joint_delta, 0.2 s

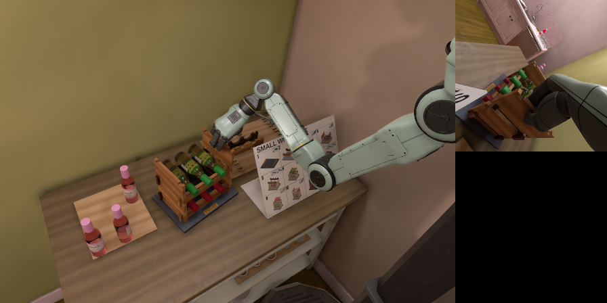R joints -21 22 96 44 -99 -90, 542 331 241, 28 23 -93, -48 87 7, 6, tips 19 44 149, 31 69 150, 9 69 150, -14 52 68. Torso joints 833. Base. Camera -248 585 1012, 67 -24 -70, -29 -96 6

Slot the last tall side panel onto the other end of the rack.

R500496497499505495494t503526490i498488496m499487494r500500500 B500500500
